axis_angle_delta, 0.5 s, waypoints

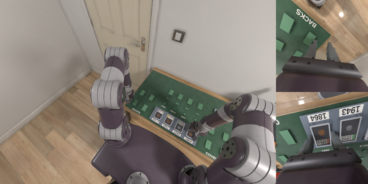R 368 -197 845, 0 0 -100, 2 100 0, 58. L 333 331 882, 1 0 -100, -46 89 0, 34. Base. Head 31 56. Camera 3 38 1650, 47 29 -83, 52 -85 0

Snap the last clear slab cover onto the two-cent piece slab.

right position: 0.0 0.0 -0.4; gripper: 6.4
left position: 0.0 0.0 0.0
base: 0.0 0.0 0.0
